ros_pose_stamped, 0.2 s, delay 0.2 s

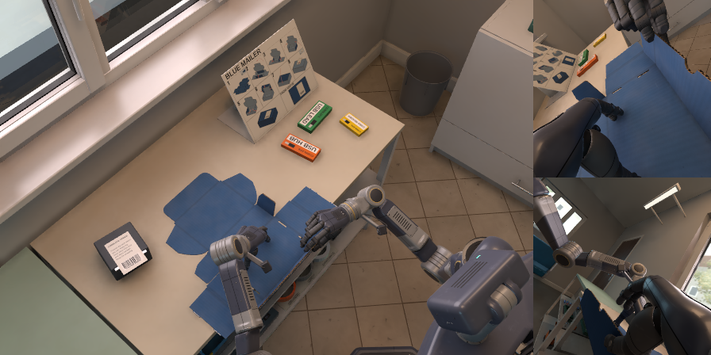R 470 -39 84, 16 79 -59, 12 58 81, 47, tips 17 13 125, 24 76 125, 6 76 125, -10 40 66, -22 39 59. L 593 57 16, 2 -2 -100, -23 97 -3, 96, tips 14 9 123, 24 -103 125, 6 -102 126, -10 -40 67, -22 -39 60. Base. Camera 86 558 1458, 38 -41 -83, -72 -69 1
right_pose: {position: {x: 0.4702, y: -0.0393, z: 0.0840}, orientation: {x: 0.090, y: 0.887, z: 0.450, w: 0.044}}
right_gripper: {position: 0.0475}
right_thumb: {thumb_x: 0.0170, thumb_y: 0.0134, thumb_z: 0.1247}
right_index: {index_x: 0.0236, index_y: 0.0759, index_z: 0.1255}
right_middle: {middle_x: 0.0061, middle_y: 0.0759, middle_z: 0.1254}
right_ring: {ring_x: -0.0100, ring_y: 0.0401, ring_z: 0.0657}
right_little: {little_x: -0.0218, little_y: 0.0392, little_z: 0.0592}
left_pose: {position: {x: 0.5927, y: 0.0575, z: 0.0161}, orientation: {x: -0.115, y: 0.993, z: -0.013, w: 0.007}}
left_gripper: {position: 0.0960}
left_thumb: {thumb_x: 0.0140, thumb_y: 0.0088, thumb_z: 0.1230}
left_index: {index_x: 0.0240, index_y: -0.1033, index_z: 0.1252}
left_middle: {middle_x: 0.0057, middle_y: -0.1024, middle_z: 0.1257}
left_ring: {ring_x: -0.0099, ring_y: -0.0400, ring_z: 0.0666}
left_little: {little_x: -0.0216, little_y: -0.0391, little_z: 0.0601}
base: {forward: 0.0000, left: 0.0000, turn_left: 0.000}

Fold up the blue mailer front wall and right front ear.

right_pose: {position: {x: 0.5232, y: -0.0326, z: 0.0782}, orientation: {x: 0.093, y: 0.905, z: 0.412, w: 0.040}}
right_gripper: {position: 0.0371}
right_thumb: {thumb_x: 0.0126, thumb_y: 0.0240, thumb_z: 0.1240}
right_middle: {middle_x: 0.0061, middle_y: 0.0760, middle_z: 0.1255}
right_ring: {ring_x: -0.0100, ring_y: 0.0401, ring_z: 0.0656}
right_little: {little_x: -0.0216, little_y: 0.0392, little_z: 0.0591}
left_pose: {position: {x: 0.5909, y: 0.0574, z: 0.0002}, orientation: {x: -0.116, y: 0.993, z: 0.006, w: -0.002}}
left_thumb: {thumb_x: 0.0171, thumb_y: 0.0052, thumb_z: 0.1241}
left_index: {index_x: 0.0239, index_y: -0.1033, index_z: 0.1254}
left_middle: {middle_x: 0.0046, middle_y: -0.1102, middle_z: 0.1258}
left_ring: {ring_x: -0.0099, ring_y: -0.0401, ring_z: 0.0667}
left_little: {little_x: -0.0213, little_y: -0.0391, little_z: 0.0601}
base: {forward: 0.0002, left: 0.0000, turn_left: 0.000}
